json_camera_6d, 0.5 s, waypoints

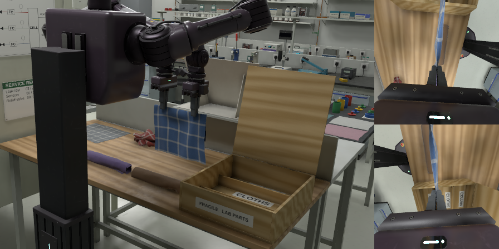R 28 -44 1507, -5 96 27, 58 -20 79, 2. L -94 -74 1590, -5 96 27, -58 20 -79, 2. Base. Camera 1544, 4 -96 -28
{"right": {"position": [0.028, -0.044, 1.507], "rotation": [-0.816, -0.194, 0.545, 0.577, -0.197, 0.793], "gripper": 0.002}, "left": {"position": [-0.094, -0.074, 1.590], "rotation": [0.814, 0.196, -0.547, -0.579, 0.197, -0.791], "gripper": 0.002}, "base": [0.000, 0.000, 0.000]}

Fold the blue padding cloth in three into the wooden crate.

{"right": {"position": [0.028, -0.044, 1.507], "rotation": [-0.816, -0.193, 0.545, 0.576, -0.197, 0.793], "gripper": 0.000}, "left": {"position": [-0.094, -0.074, 1.589], "rotation": [0.814, 0.196, -0.547, -0.579, 0.198, -0.791], "gripper": 0.002}, "base": [-0.007, -0.129, -0.001]}
